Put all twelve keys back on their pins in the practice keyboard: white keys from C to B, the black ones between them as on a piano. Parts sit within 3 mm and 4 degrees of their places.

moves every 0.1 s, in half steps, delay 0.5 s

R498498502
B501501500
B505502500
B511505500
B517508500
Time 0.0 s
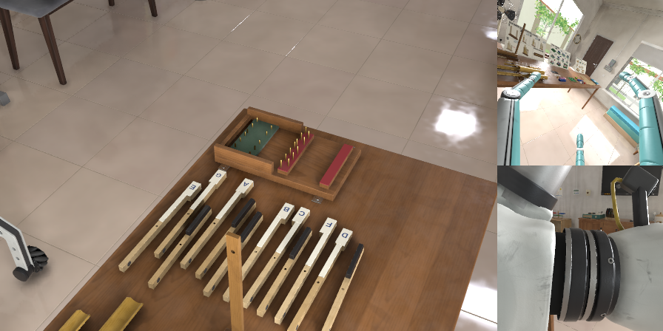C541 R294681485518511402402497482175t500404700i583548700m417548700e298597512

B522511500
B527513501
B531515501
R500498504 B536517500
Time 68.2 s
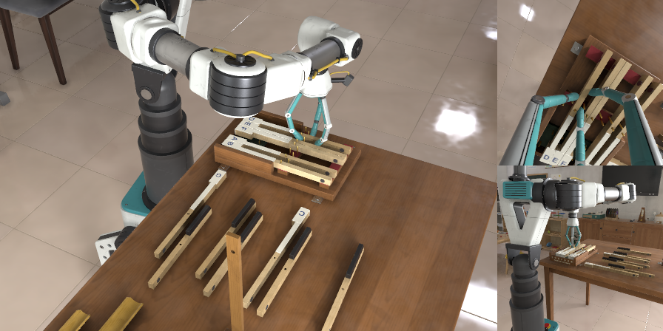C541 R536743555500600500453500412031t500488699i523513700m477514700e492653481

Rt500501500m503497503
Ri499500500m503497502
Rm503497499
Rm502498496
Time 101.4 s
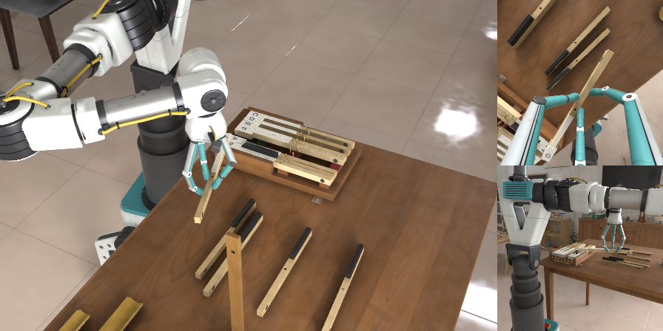C541 R479728497500600500401500513028t500493700i523513699m477514700e401660462

R574496553500454498500
R570496555500454498500
R566498558502454500500
R562498560502456498500
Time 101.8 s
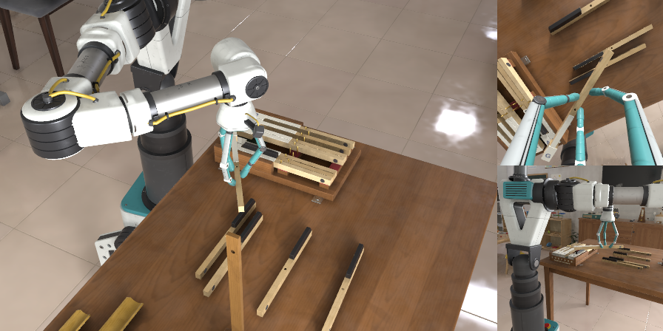C541 R492728504500600500401500489028t500493700i523513699m477514700e417656458

R560498560500456498500
R556496563500454498500
R553498565500454498500e583486524
R549498568500454498500
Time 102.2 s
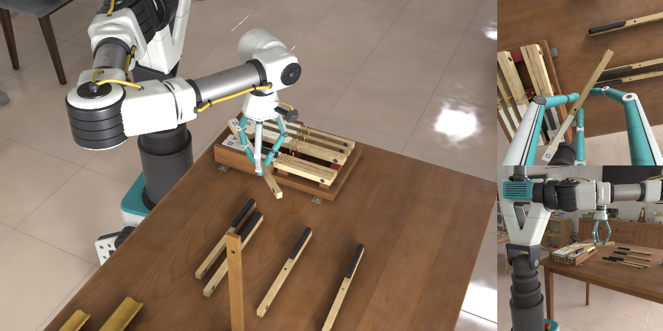C541 R507728514500600499409500459028t500493700i523513699m477514700e441650458

R545498568500456498500
R539500565500460500500
R534506557500466500500
R522518544500474498500
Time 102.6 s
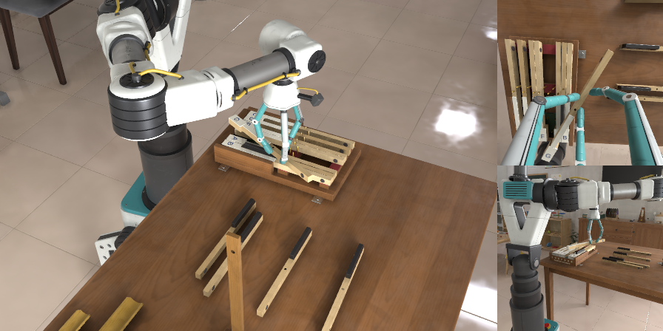C541 R518728524501600500423500436028t500493700i523513699m477514700e457648462

R513526529502482498500
R506522516
hold
hold
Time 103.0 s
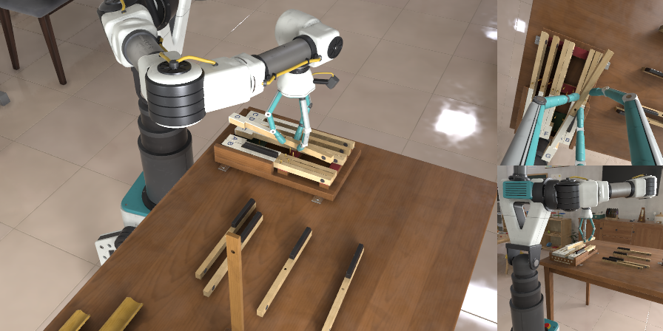C541 R525728535501600500442500418028t500493700i523513699m477514700e471646468

hold
hold
R500508504496498502500
R500516504497498506500
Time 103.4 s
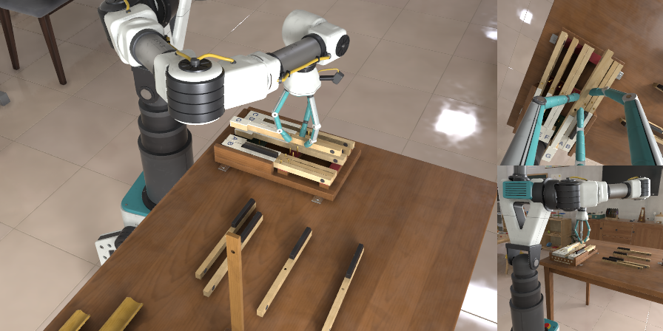C541 R528732540501600500451501413028t500493700i523513699m477514700e474648469

R500520504497498506500
R500516502
R498512502
R498510502
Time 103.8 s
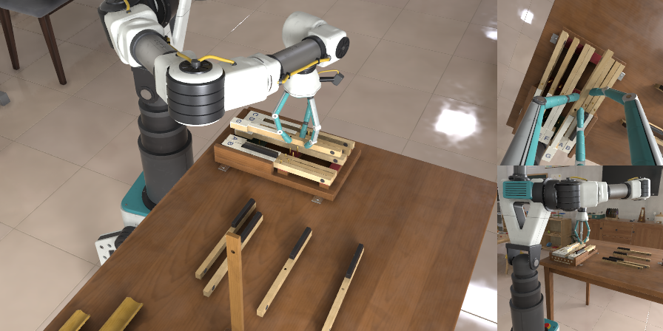C541 R528733540501600500451501413028t500493700i523513699m477514700e475648469

R500512502
R500512502
R498514502e500502500
R498514502
